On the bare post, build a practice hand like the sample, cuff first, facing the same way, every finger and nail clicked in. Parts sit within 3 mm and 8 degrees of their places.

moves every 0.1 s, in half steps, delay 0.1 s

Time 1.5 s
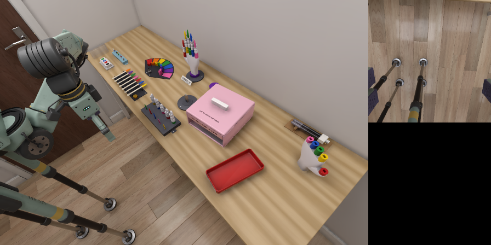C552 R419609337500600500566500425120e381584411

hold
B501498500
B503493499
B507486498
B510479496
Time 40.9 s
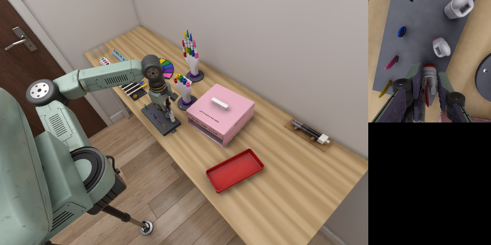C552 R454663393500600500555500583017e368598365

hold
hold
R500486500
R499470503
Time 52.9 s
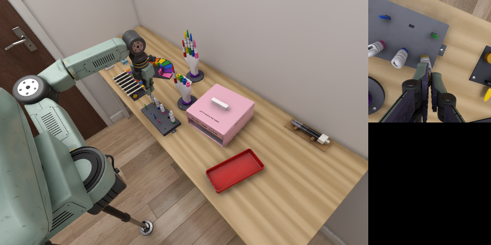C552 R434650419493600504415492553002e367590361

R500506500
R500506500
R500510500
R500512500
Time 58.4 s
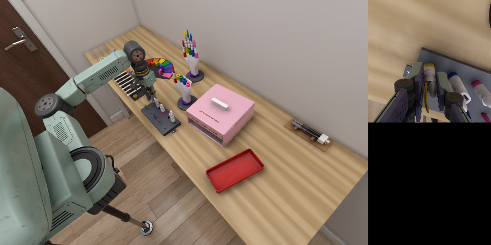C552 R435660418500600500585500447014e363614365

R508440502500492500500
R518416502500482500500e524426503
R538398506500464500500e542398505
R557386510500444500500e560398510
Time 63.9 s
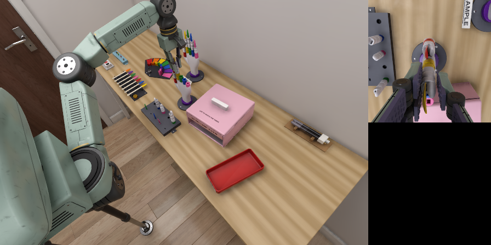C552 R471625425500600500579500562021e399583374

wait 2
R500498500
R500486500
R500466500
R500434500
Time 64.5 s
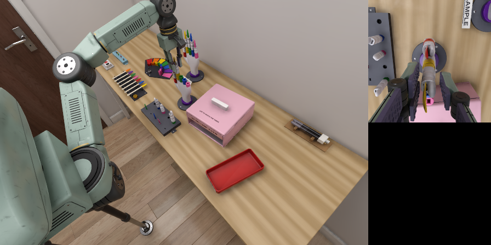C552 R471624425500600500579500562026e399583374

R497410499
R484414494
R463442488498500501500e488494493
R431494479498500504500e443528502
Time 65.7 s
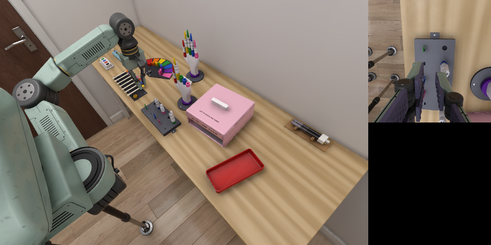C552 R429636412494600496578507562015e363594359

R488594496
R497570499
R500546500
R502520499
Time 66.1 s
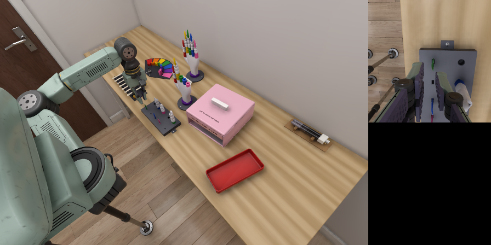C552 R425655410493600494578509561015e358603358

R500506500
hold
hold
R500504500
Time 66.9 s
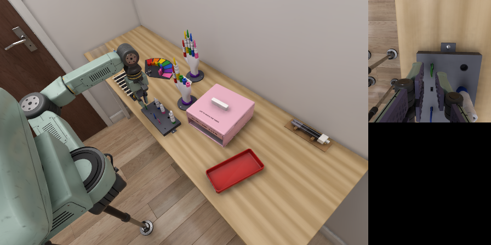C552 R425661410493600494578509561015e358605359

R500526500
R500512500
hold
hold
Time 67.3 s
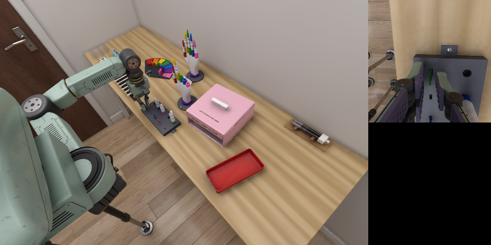C552 R425665411493600494578509562014e358608359

R500500500502500499485
hold
hold
hold
hold
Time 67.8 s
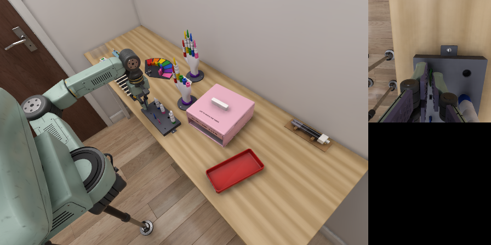C552 R425665411494600495578508562002e357608359

hold
hold
hold
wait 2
R500488500
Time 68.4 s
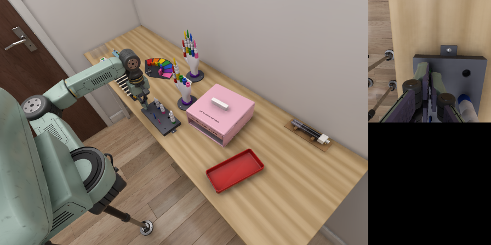C552 R425665411494600495578508562001e357608359

R503470498
R514440488
R530414477
R555404461
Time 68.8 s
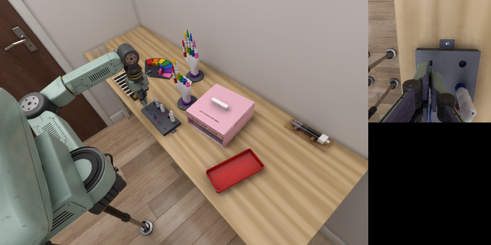C552 R427657409494600495578508562001e358605358

R576412444
R590438433
R595464429498500501500
R594486432
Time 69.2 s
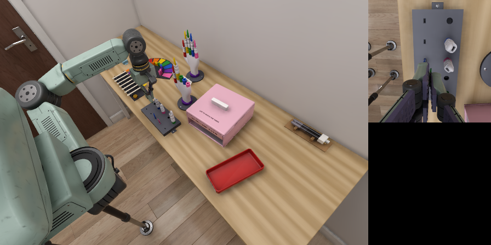C552 R442641397493600496578508562001e365595361

R584498439
R564508452
R545516467
R525524483
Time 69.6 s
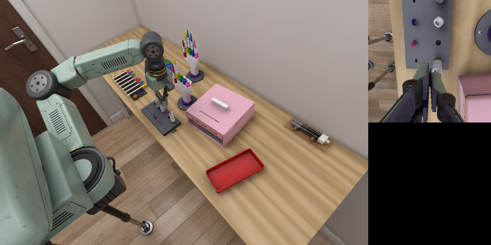C552 R458641386493600495578509562001e375590367

R508524494
R502516499
R500506500
hold
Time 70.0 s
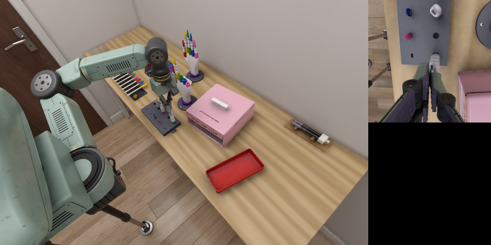C552 R460645385493600495578509562001e376592368

hold
R500502500
R500504500e499496498
R500508500e499496498
R500510500
R500512500
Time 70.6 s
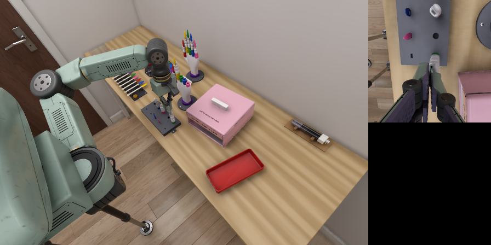C552 R460645385493600495578509562001e376591368

R500512500
R500510500
hold
R500504500
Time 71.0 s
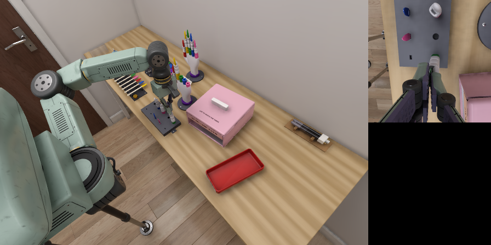C552 R460648385493600495578509561001e376592368

R500508500
R500512500
R500514500
R500518500
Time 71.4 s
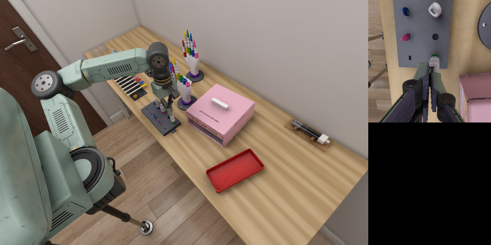C552 R460649385493600495578508562001e376593369

R500522500
R500526500
R501502502
R500502500
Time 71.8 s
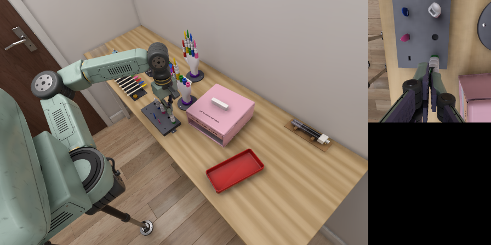C552 R460649385493600496578508562001e376593369

hold
hold
hold
hold
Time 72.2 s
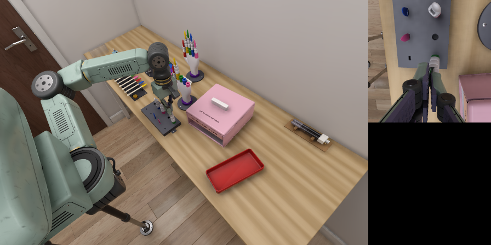C552 R460649385493600495578508562001e376593369

R500500500500502500519
hold
hold
hold
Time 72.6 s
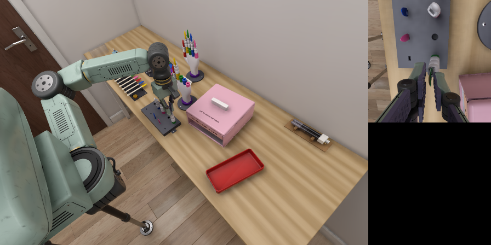C552 R460649385493600495579508561014e376593369

R500498500
hold
hold
hold
R501502502504500492500
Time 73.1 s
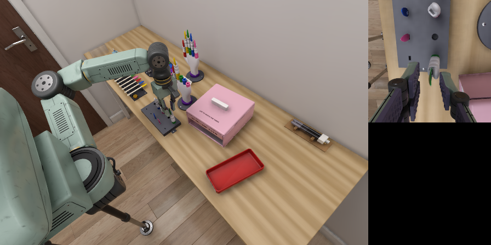C552 R460649385493600495579508561025e376593369

R504504502510498486500
R502510503509492489500
R501518502504486495500
R501532502500482500500
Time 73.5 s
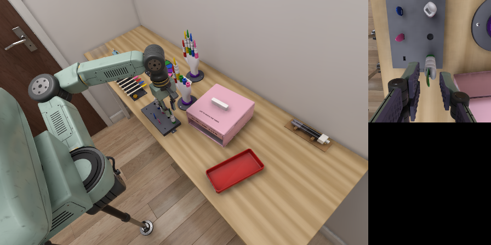C552 R461649385500600500578500563025e373595367

R500542500500480500500
R500538500
R499526498500496500500
hold
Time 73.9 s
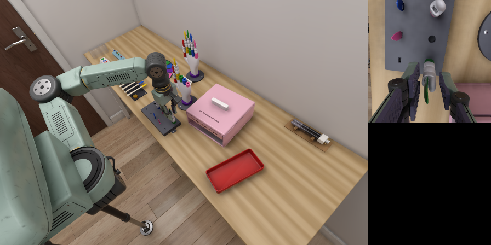C552 R461657385500600500570500571025e372597367

R500504500
hold
R500500500500500500475
R500500500
hold
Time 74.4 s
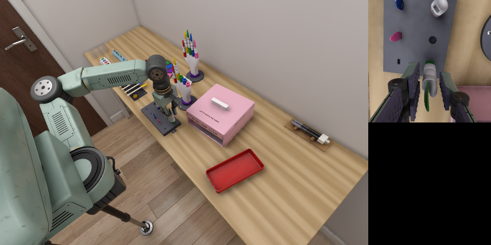C552 R461658385500600500570500571025e372597368

hold
hold
hold
hold
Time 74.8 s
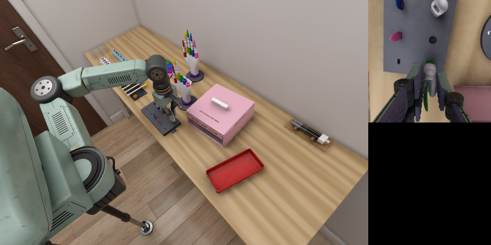C552 R461658385500600500570500571015e372597368

hold
hold
hold
R500486500
R501468502
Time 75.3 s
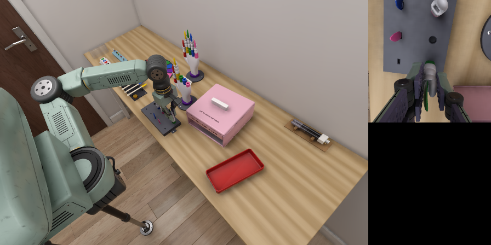C552 R461658385500600500570500571015e372597368

R504440509
R509416521
R518396545
R528386570
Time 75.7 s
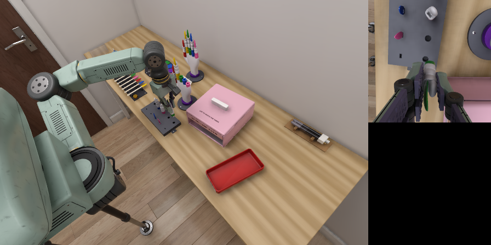C552 R462644388500600500570500571015e374593367

R537388591
R543390604
R545408603
R540434591
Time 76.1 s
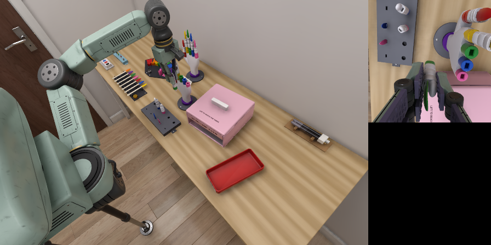C552 R469621407500600499570501571015e388585371

R530464569
R517486547
R508498523
hold
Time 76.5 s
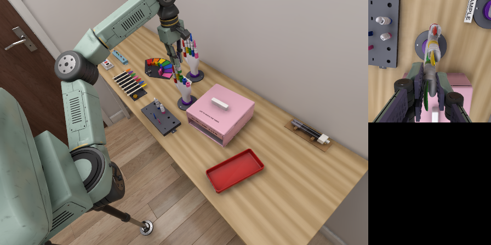C552 R474614419500600499570501571015e402582374

hold
hold
R498502501500498500500
R498504501
R500508500
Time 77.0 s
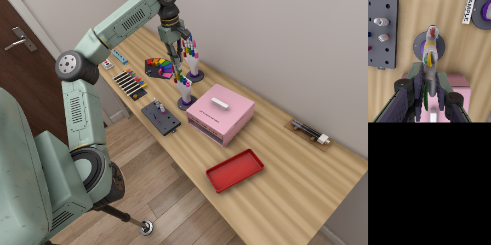C552 R475615420500600500570500572015e402582374

R500510500
R500512500
R500512500
R500512500
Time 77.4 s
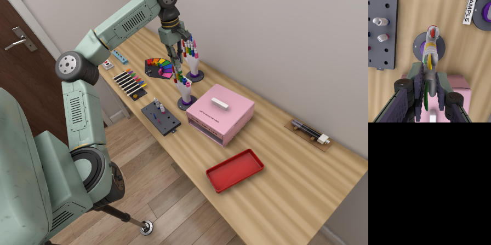C552 R475616420500600500569500572015e402583375

R500512500
R500512500
R500512500
R500512500
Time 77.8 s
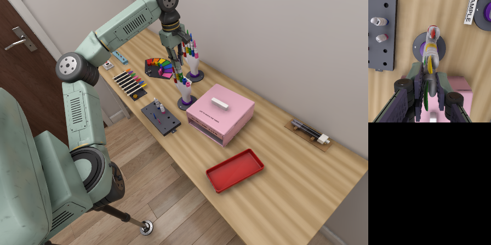C552 R475619420500600500569500572015e401584375

R500512500
R500512500
R500512500
R500518500
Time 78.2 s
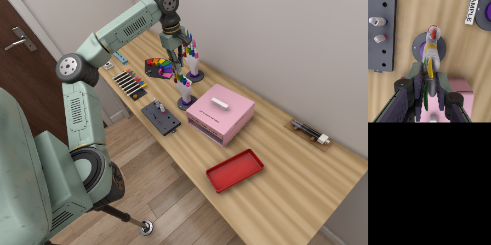C552 R475621420500600500569500572015e400585375

R501522502
R501526502
R501530502
R499536503
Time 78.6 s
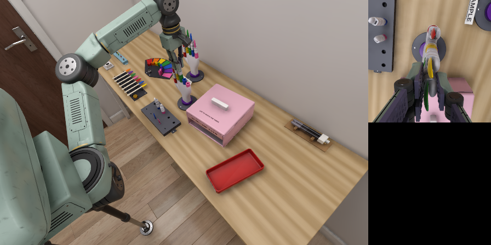C552 R475621420500600501569500572015e400585375

R502504503500500500500
R501504502498500501500
R501504502
hold
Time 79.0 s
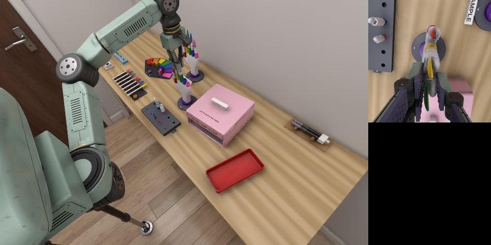C552 R475621420500600500569500572015e400585375

hold
hold
R500500500
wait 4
R500500500500500500511
hold
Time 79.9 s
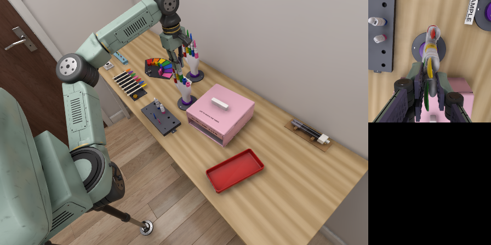C552 R475621420500600500569500572015e400585375

hold
hold
hold
hold
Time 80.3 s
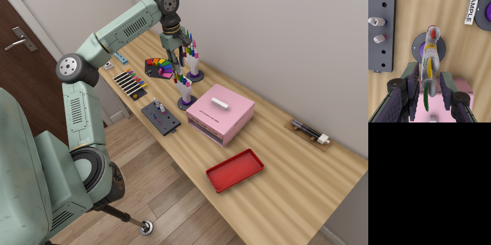C552 R475621420500600500569500572026e400585375

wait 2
R500496500
R500484500
R500460500
R500428500
R496414498
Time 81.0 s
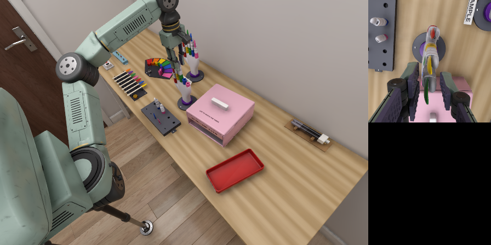C552 R475618420500600500569500572026e401583375

R487420492498502501500
R469450480
R446490462497504502500e445512493
R421534447496508505489e407540495
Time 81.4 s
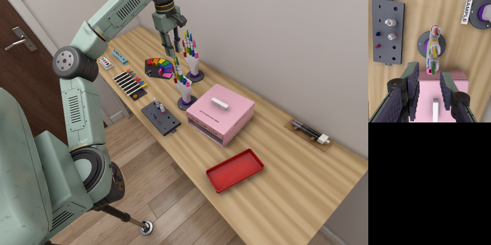C552 R472602418500600500570501571026e403577372

R408568439496510505500
R401590431494512506500
R403598430493512504500e383532451
R410604437493510504500e397528446
